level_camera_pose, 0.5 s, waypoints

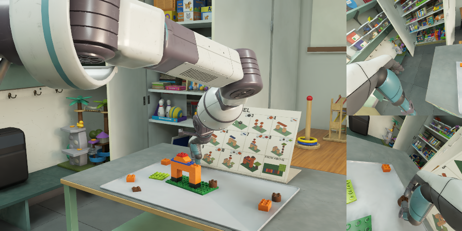R 92 496 1492, 0 100 4, -8 -4 100, 6, tips 24 38 133, 26 76 136, 9 54 87. L -436 57 1385, 0 100 0, 14 0 -99, 119, tips 22 14 152, 30 -130 154, 6 -130 154. Camera 522, 0 18 98, 100 1 0
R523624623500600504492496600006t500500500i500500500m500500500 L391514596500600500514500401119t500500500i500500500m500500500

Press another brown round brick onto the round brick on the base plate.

R527619606500600507471493595000t501507498i501494497m500500493
